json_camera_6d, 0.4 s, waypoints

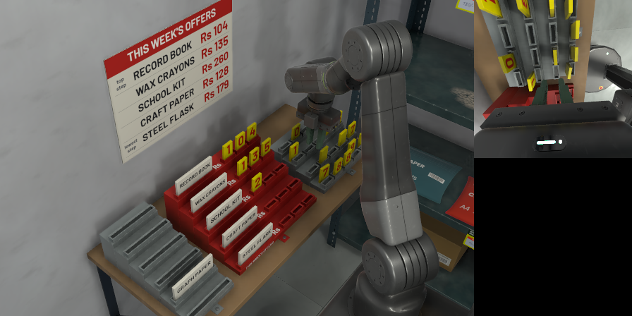R 218 -45 1543, -1 75 66, 76 43 -48, 22. Base. Camera 1129, 0 -75 -67
{"arm": {"position": [0.218, -0.045, 1.543], "rotation": [0.645, -0.499, 0.579, 0.764, 0.429, -0.482], "gripper": 0.022}, "base": [0.000, 0.000, 0.000]}

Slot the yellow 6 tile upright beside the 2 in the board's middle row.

{"arm": {"position": [0.252, -0.043, 1.582], "rotation": [0.648, -0.508, 0.568, 0.762, 0.433, -0.482], "gripper": 0.022}, "base": [0.000, 0.000, 0.000]}
